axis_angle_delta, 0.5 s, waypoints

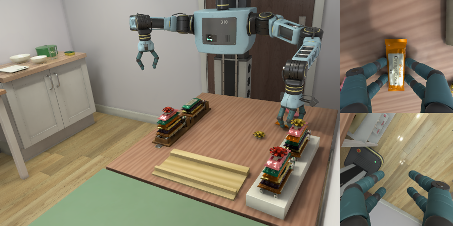R 418 -271 170, 0 0 -100, 61 -79 -1, 44, tips 19 -30 131, 19 31 132, -19 29 131, -19 -29 131. L 522 460 14, 0 0 -100, 94 -35 0, 30, tips 18 22 130, 19 -24 130, -19 -24 131, -19 23 130. Base. Camera 1586 605 544, -76 -50 -41, -52 85 -8

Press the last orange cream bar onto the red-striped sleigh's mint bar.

right position: 0.0 0.0 0.0; gripper: 4.4; thumb: 0.0 0.0 0.0; index: 0.0 0.0 0.0; middle: 0.0 0.0 0.0; ring: 0.0 0.0 0.0
left position: 1.4 -8.9 4.6; rotation: 0.00 0.00 1.00 20.7; gripper: 1.6; thumb: 0.0 -0.8 -0.2; index: 0.0 1.2 -0.3; middle: 0.0 1.2 -0.4; ring: 0.0 -1.2 -0.3
base: 0.0 0.0 0.0
